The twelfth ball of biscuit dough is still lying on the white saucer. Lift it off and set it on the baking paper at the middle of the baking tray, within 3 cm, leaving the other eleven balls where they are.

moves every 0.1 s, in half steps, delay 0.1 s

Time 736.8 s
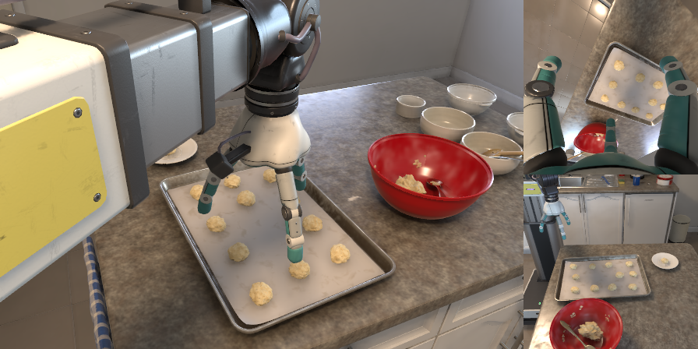C534 R502590360501600500459501591142t500418647i571541647m429541647e490528338

hold
R495500509t500504500i497498500m503498500
R489500522t500507500i494497500m506497500
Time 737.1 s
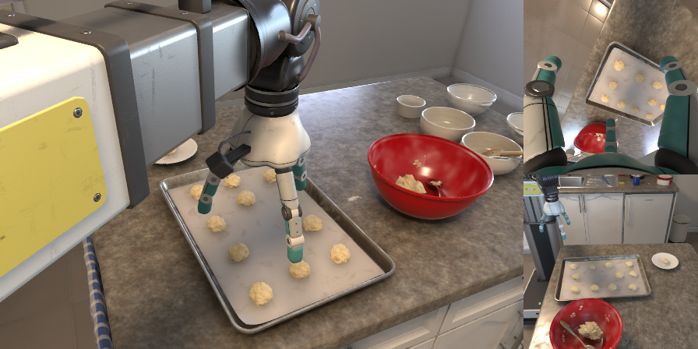C534 R502590360501600500459501591142t500418647i571541647m429541647e490528338

R481500542t500510500i492495500m508495500
R474500559t500510500i491495500m509495500
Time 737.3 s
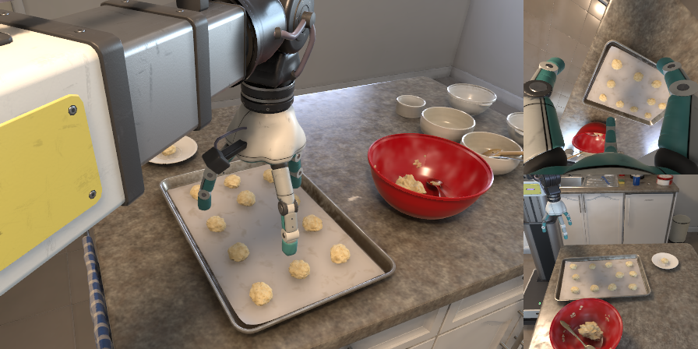C534 R500590364501600500459501591136t500424647i566538647m434538647e490528340

R465500575t500509500i491495500m509495500
R459500590502500501500t500506500i491495500m509495500
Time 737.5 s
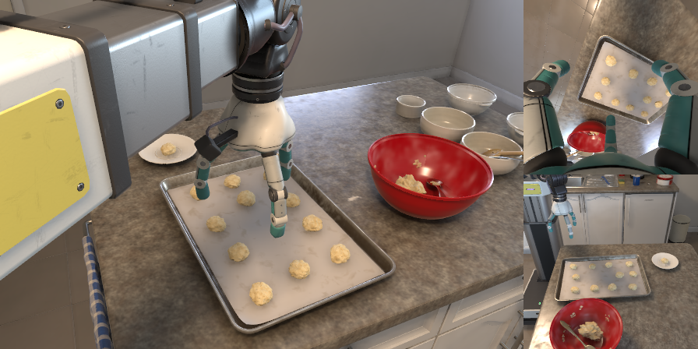C534 R496590373501600500459501591120t500432647i559534647m441534647e486528350

R456500598t500505500i491495500m509495500
R454500599t500505500i491495500m509495500
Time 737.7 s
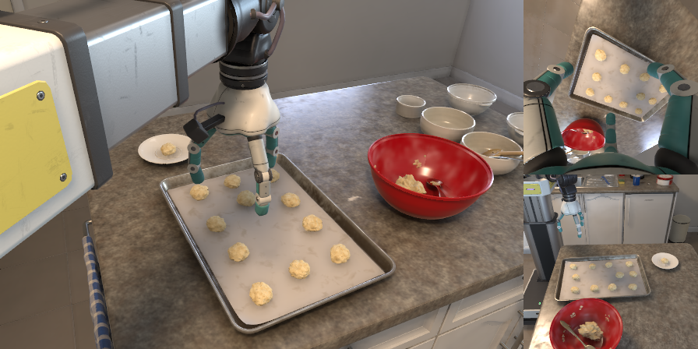C534 R491590384501600500459500591109t500435647i553531647m447531647e483528360

R454500599t500507500i491495500m509495500
R454500599t500507500i491495500m509495500
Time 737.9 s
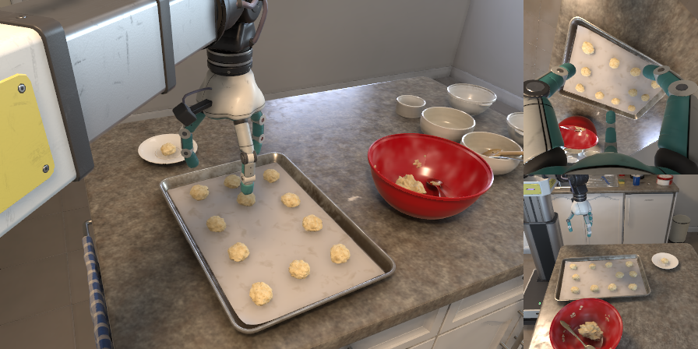C534 R486590394501600500459500591099t500439647i548528647m452528647e479528370

R456500600502500501500t500508500i490494500m510494500
R456500600t500508500i490494500m510494500
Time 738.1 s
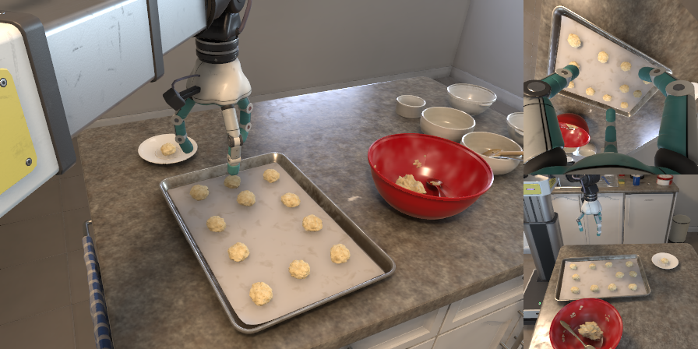C534 R481590405501600501459500591087t500444647i543525647m457525647e475528380

R455500597t500508500i490494500m510494500
R455500597t500508500i490494500m510494500
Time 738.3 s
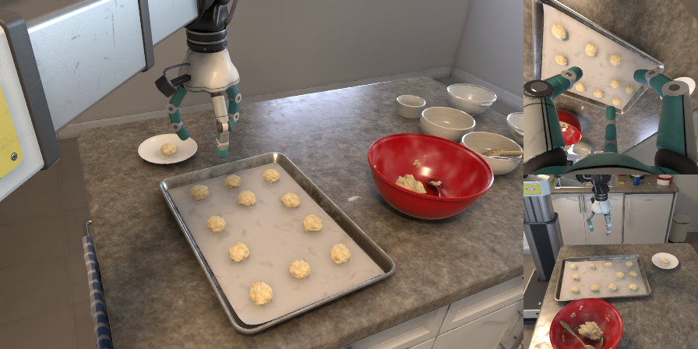C534 R476590416501600501459500591074t500449647i537521647m463521647e471528391

R455500597502500501500t500508500i495497500m505497500
R454500599t500509500i495497500m505497500
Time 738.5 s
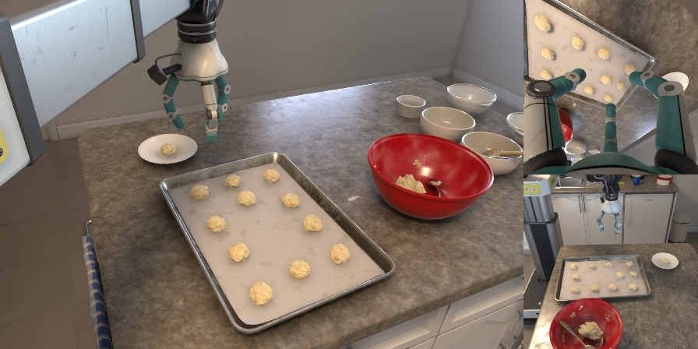C534 R471590427501600501459499591063t500454647i532518647m468518647e467528401

R456500600t500510499i496498499m504498499
R456500600
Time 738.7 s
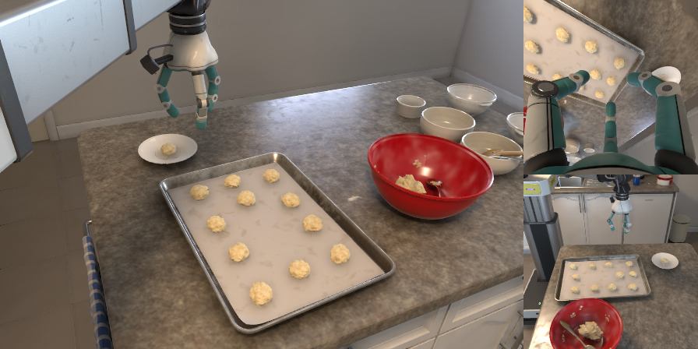C534 R466590437501600501459499591056t500460647i530517647m470517647e464528412

R455500597502500501500t500508498i489493496m511493496
R455500597t500501500i499500500m501500500
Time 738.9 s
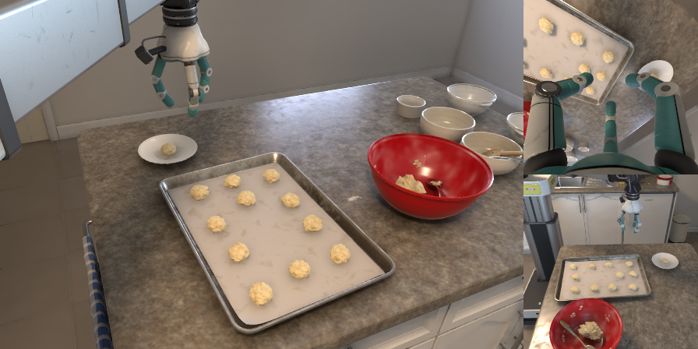C534 R461590448501600502459499591048t500465646i526515646m474515646e459528422

R454500599t500502501i502501501m498501501
R456500600502502501500t500505499i496498499m504498499
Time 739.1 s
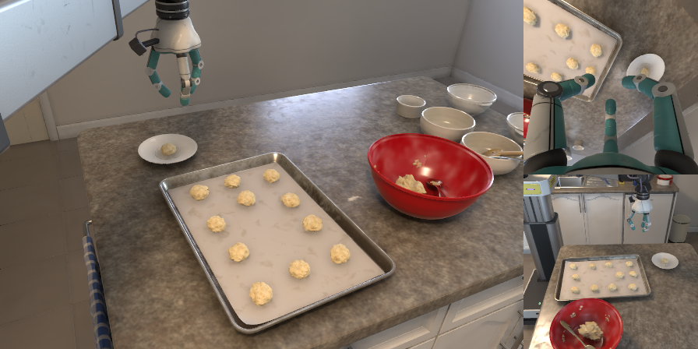C534 R456590459501600502459499591047t500465646i526515646m474515646e455528433

R456500598t500513496i485491494m515491494
R455500597502500501500t500501501i502501501m498501501
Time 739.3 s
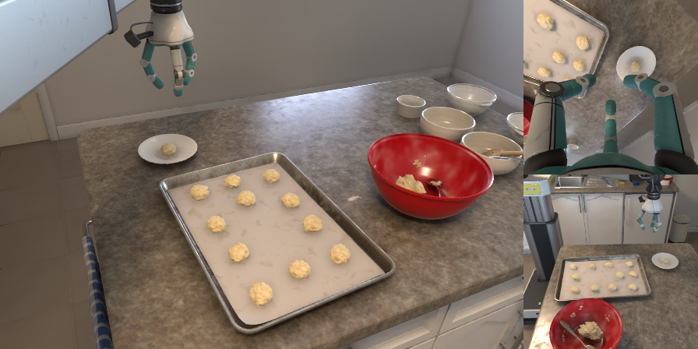C534 R452590467501600502460498592041t500469646i524514645m476514645e453528438

R458500592t500496502
R463500581
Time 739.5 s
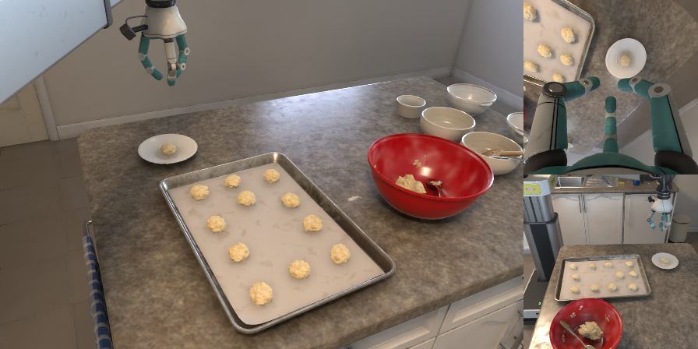C534 R446590480501600503460498592040t500470646i523513646m477513646e447528453

R474500561i505503501m495503501
R481498542502500501500
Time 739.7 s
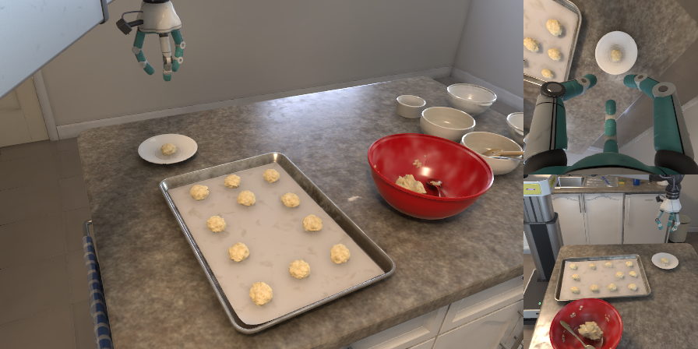C534 R444590486501600503460498592046t500468647i527515647m473515647e445528457

R486498525
hold
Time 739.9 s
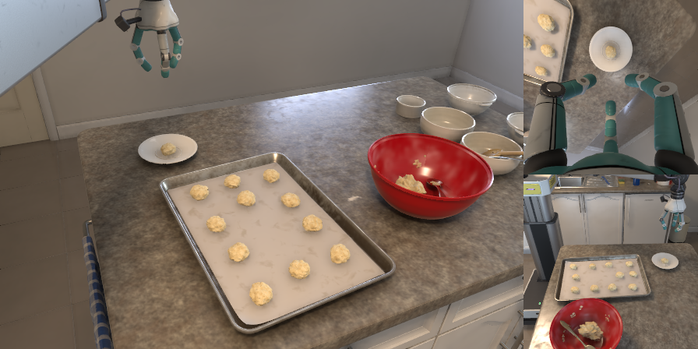C534 R442590490500600503460497592049t500468647i528516647m472516647e443528463

hold
R502500499
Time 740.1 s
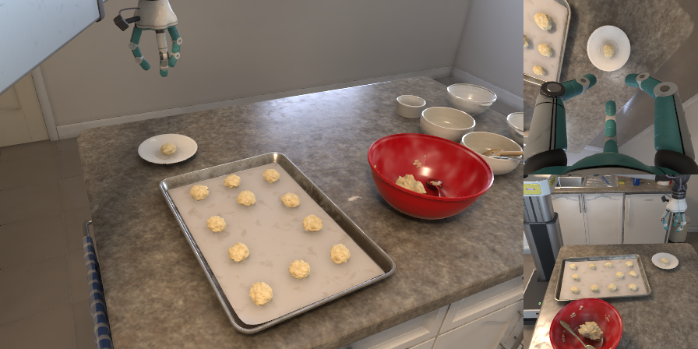C534 R441590490500600503460497592049t500468647i528516647m472516647e443528463

hold
R500502500
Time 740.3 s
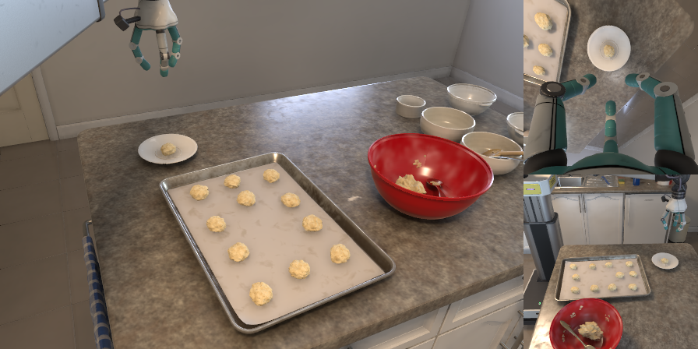C534 R442590490500600503460497592049t500468647i528516647m472516647e443528463

R500512500e502512501
R500524500e502524501
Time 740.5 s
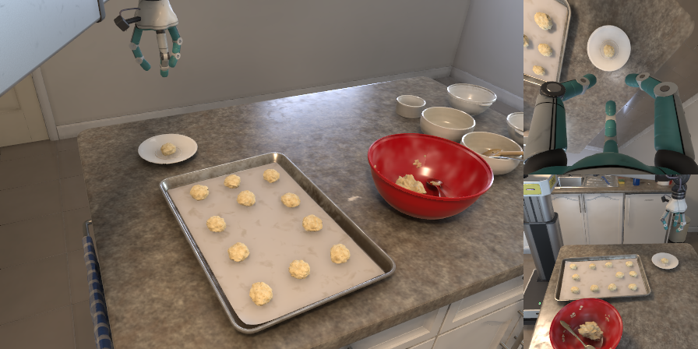C534 R442591490500600503460497592049t500468647i528516647m472516647e443529463

R500536500e502536501
R500546500e500542500
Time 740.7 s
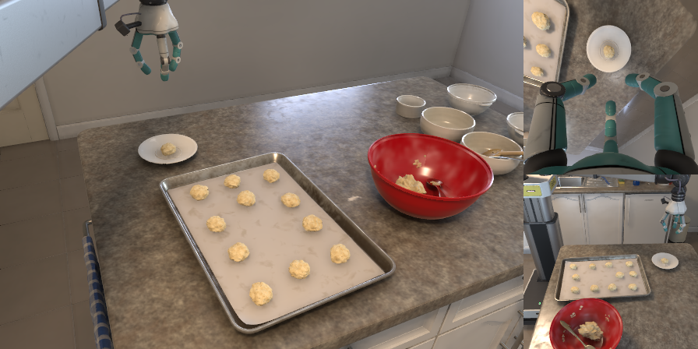C534 R442594490500600503460497592049t500468647i528516647m472516647e443533463

R501556498e500544500
R501558498e500544500
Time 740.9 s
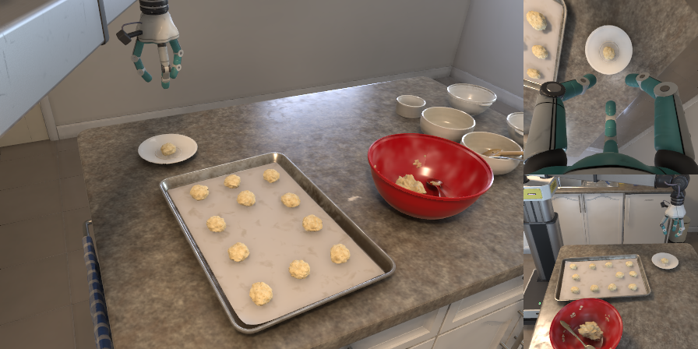C534 R442599490500600503460497592049t500468647i528516647m472516647e443538463

R500556500e502544501
R500556500e502544501
